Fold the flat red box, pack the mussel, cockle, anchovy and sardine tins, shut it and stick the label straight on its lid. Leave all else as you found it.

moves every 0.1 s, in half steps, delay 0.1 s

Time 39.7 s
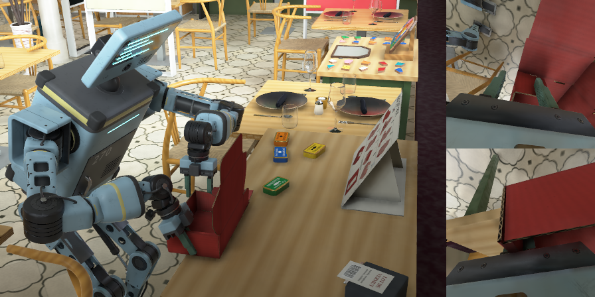C525 R473725567545588485531500595009e386671530 L473718629496599487596500471053e500679710

L489500444498500500484e489490448
L490500458
L491500470500500500468
L485500487500500504500
L484500499500498506500
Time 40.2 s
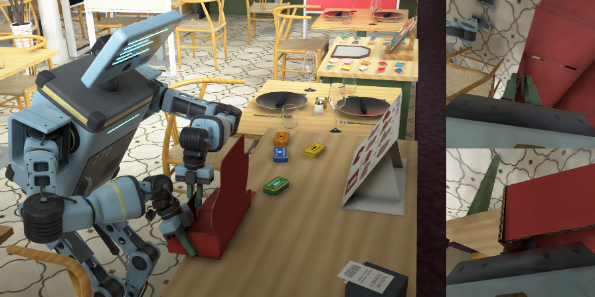C525 R473725566543589484533501594009e386671530 L469718618495599487595501470011e497678697

L488500503500500506500
hold
hold
L508478494504504500531
L522454493504504496540
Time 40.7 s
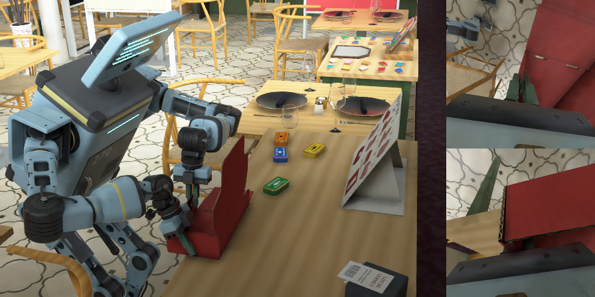C525 R472725566543589486531500595009e386670530 L468718618495599488596501471010e497678697

L526434507496490498540
L529428529488472501540
L537450554486452499540
L544478572486438499540
L548492576484432499536
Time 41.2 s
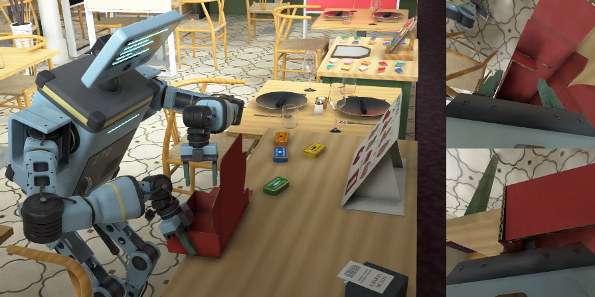C525 R473725567545588486530500595009e386671530 L477703626502598481600497496081e501671703

L552498574484430497500
L561512563486430497500e502510586
L571526555486428497500
L575532550486428499500
L574534548486430497500
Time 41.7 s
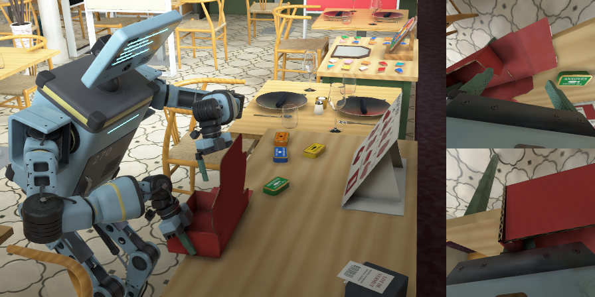C525 R473725567545588486530500595009e386671530 L494706643520594473580500560110e502675728

L576536548486430497500
L578536544486434497500
L589532524488450497500
L594528497494468498500e500502498
L576526458498486500500
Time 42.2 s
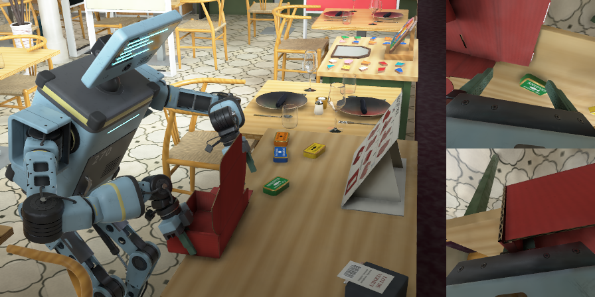C525 R473725567545588486530500595009e386671530 L516715653537591478535508593110e498682741

L547522432
L498514454500500498500
L457506490
L438504507498502500500
L436506505496502502500
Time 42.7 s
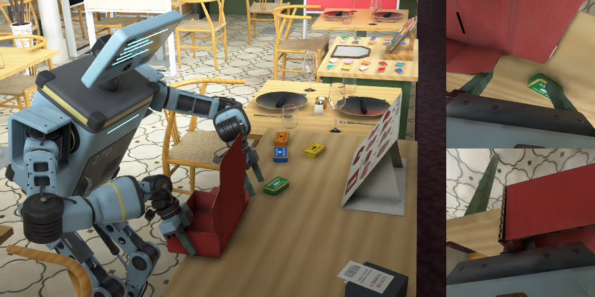C525 R473725567545588486530500595009e386671530 L519719645538590479530509595110e499684732

L436510495494502502500
L435514483492502502500
L440514467492500502500e497516474
L450512456494500502500
L463506446496502502500
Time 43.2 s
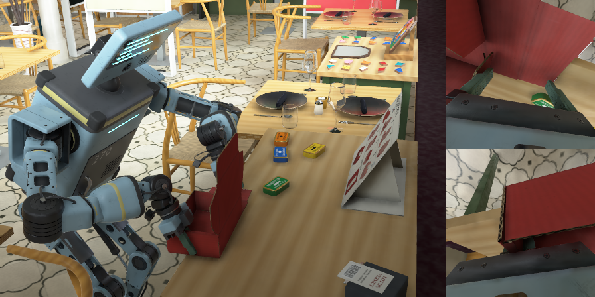C525 R473725567545588486530500596009e386671530 L502722640536589473530516594110e498689730

L479502439
L493500436
L505500438
L515500447
L522500461
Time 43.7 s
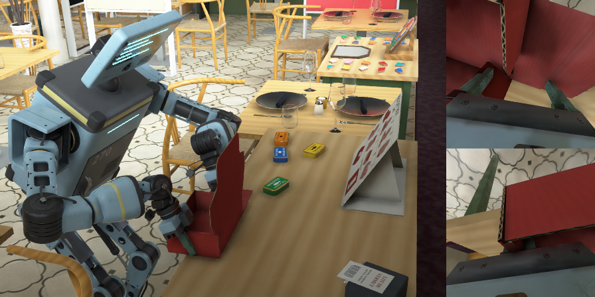C525 R473725567544588486531500595009e386671530 L499723624535589472531517593110e497691714

L523500475
L517494485500500500460e504488490
L502474492500500502500e506480490
L486452499500500506460e508476490
L473428513499502514460e510472500
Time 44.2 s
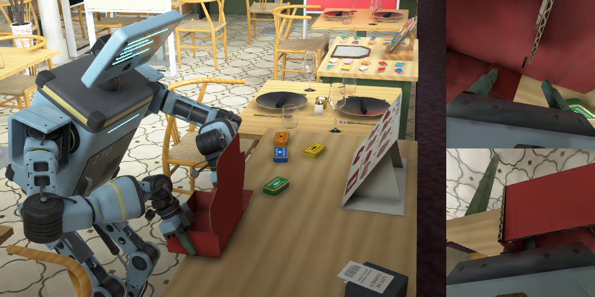C525 R473725567544588485531500595009e386671530 L502719619534590472531517593086e497688708

L466416534495504520460e513474519
L467438568487508525460
L473470597479510527460
L479494611475508527465
L483510613473508527500
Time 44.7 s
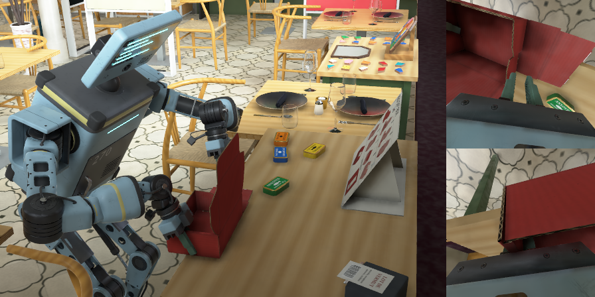C525 R473725567545588486530500595009e386671530 L494704636513591460532535588014e499686723

L487532609473510527500
L493550602475510527500
L495560598475510527500
L496560592475510525500e418474634
L500548574481506521500e439464595
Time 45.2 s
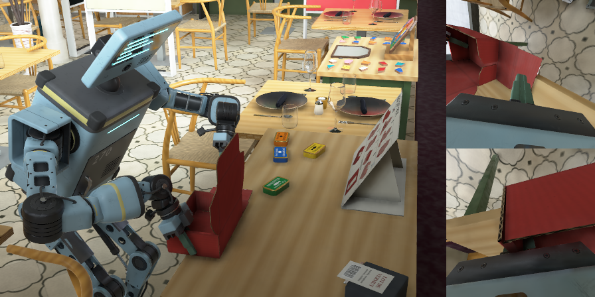C525 R473725567545588486530500595009e386671530 L491715664486578439526562574000e483691767

L501534552487504515500
L499518526
hold
L500500500
hold
L498506498
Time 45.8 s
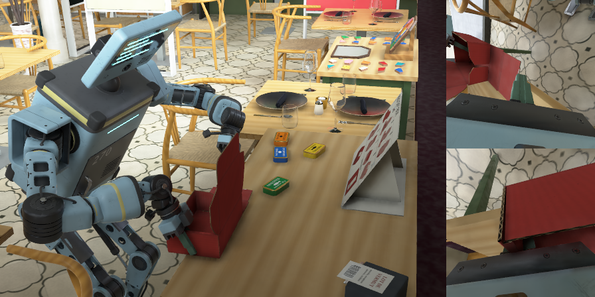C525 R473725567545588486530500595009e386671530 L491721674478571433522570567000e473685781

L490530490
L483554479500498502500
L482562463
L484550453
L488504465
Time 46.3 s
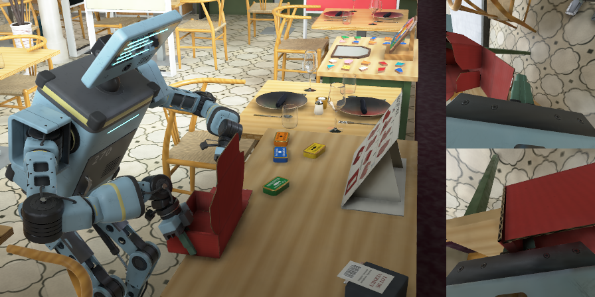C525 R473725567544588486530500595009e386671530 L488732667478571433521571567000e473691778

L495454482
L497424482506498496500
L497414472512498491500
L500426466514496491500
L500444464512496491500
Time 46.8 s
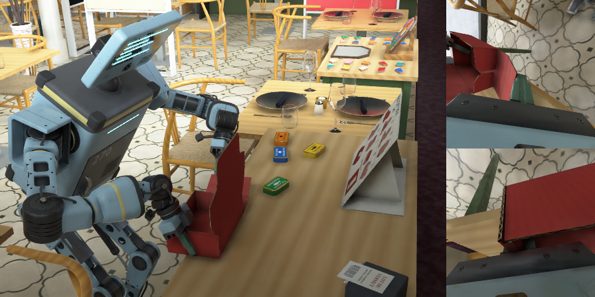C525 R473725567544588485531500595009e386671530 L486717660482575437523566572000e479693770

L500452462510496492500
L502452460510496492500
L504458456510496492500
L504464452511496489500
L504468450513496489500
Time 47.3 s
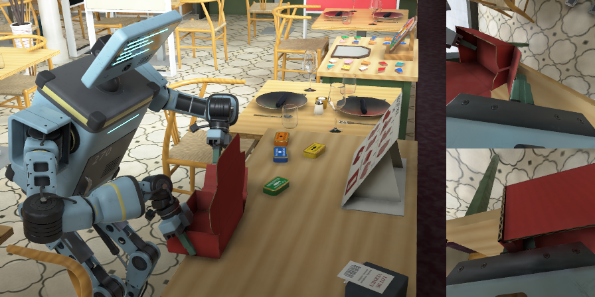C525 R473725567544589485531500595009e386671530 L487705650491583444525556579000e491692753

L506468450513496489500
L505474448513496489500
L505482446511496489500
L505486446511496489500e516468423
L505486444513496487500
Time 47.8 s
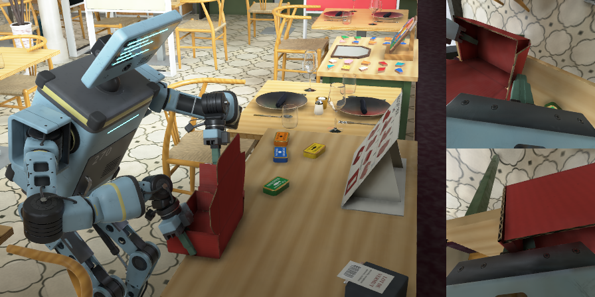C525 R473725567544589485531500595009e386671530 L488698635501589455527543586000e499686729

L505494436517496485500
L502506428521496483500
L505518432521498481500
L505528440521498481500e490464422
L508534454519498485500e491460440
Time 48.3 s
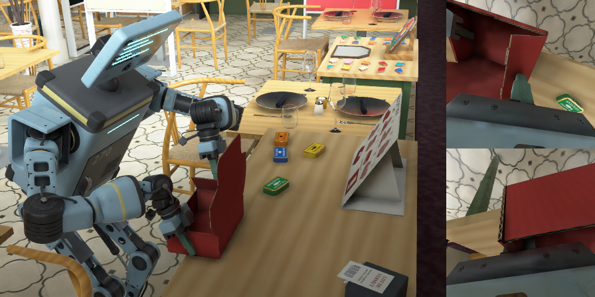C525 R473725567543589485532500595009e386671530 L489699618516595473530521593000e500677704

L509534472515498489525e492476462
L510526496508498492500
L511518515500500494540
R500502502 L511512523498500498530
L511514525500500500540
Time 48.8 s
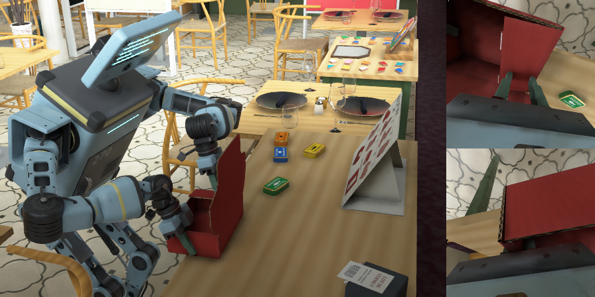C525 R473725567544589485531500595009e386671530 L491706615525595482530510595042e498672696

L509514526
L509516522500500498500
L508526498494498494491
L509540476491498488481
L513548475497498482500
